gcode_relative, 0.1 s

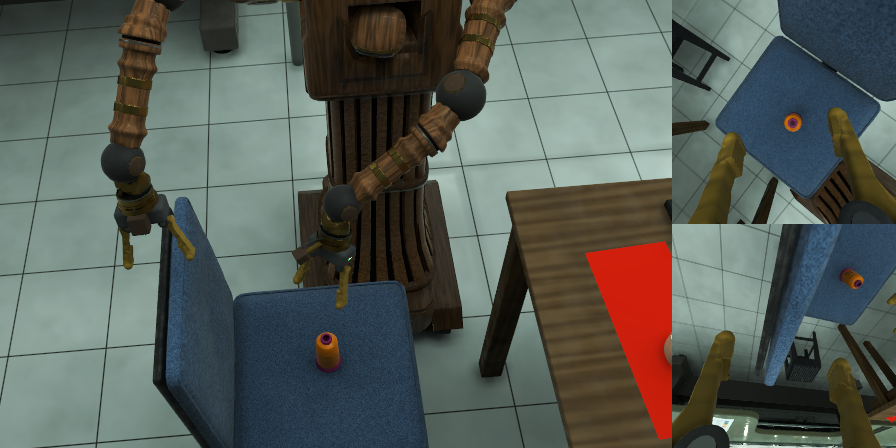R 547 -458 977, 28 9 -95, 0 100 10, 100. L 536 -171 796, 32 -27 -91, -63 -77 0, 90. Camera 1376 -153 2183, -58 2 -81, 8 100 -4

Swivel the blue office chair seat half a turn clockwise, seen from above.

T1 G91 G1 X0.2 Y1.7 Z-18.0
